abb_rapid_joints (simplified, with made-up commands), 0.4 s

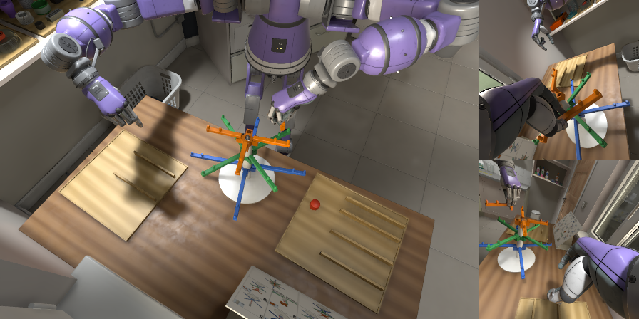R joints 94 74 -61 75 122 -81 -42, 479 -384 316, -11 24 -97, 68 73 10, 29, tips 15 16 125, 15 77 125, 6 43 74, -10 40 66. L joints 134 45 -109 119 104 -42 -3, 420 29 304, 5 -1 -100, -30 95 -2, 7, tips 16 -35 124, 22 -57 126, 6 -57 124, -10 -43 56. Torso joints 479. Base. Camera 930 -16 918, -51 -8 -86, -14 99 -1
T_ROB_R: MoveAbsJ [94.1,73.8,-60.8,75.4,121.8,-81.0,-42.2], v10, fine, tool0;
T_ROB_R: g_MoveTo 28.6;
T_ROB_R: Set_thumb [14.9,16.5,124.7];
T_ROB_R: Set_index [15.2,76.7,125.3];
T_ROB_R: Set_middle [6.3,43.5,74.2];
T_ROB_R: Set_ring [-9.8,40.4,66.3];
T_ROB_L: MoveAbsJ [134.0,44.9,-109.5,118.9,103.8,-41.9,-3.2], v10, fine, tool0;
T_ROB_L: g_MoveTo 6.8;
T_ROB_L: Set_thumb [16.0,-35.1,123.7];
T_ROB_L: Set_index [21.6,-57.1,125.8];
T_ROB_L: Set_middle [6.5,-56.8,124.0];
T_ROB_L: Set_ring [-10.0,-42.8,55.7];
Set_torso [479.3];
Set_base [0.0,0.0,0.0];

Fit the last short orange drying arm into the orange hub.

T_ROB_R: MoveAbsJ [94.3,73.9,-60.7,75.6,121.8,-81.1,-42.0], v10, fine, tool0;
T_ROB_R: g_MoveTo 28.7;
T_ROB_R: Set_thumb [15.1,16.3,124.7];
T_ROB_R: Set_index [14.9,77.5,125.5];
T_ROB_R: Set_middle [6.2,44.3,74.3];
T_ROB_R: Set_ring [-9.8,40.4,66.7];
T_ROB_L: MoveAbsJ [127.0,29.8,-100.8,103.9,116.9,-47.0,-24.9], v300, fine, tool0;
T_ROB_L: g_MoveTo 0.0;
T_ROB_L: Set_thumb [19.3,-60.2,113.1];
T_ROB_L: Set_index [20.0,-40.7,118.7];
T_ROB_L: Set_middle [5.5,-46.8,120.0];
T_ROB_L: Set_ring [-9.9,-42.4,55.7];
Set_torso [478.2];
Set_base [0.0,-0.1,0.0];
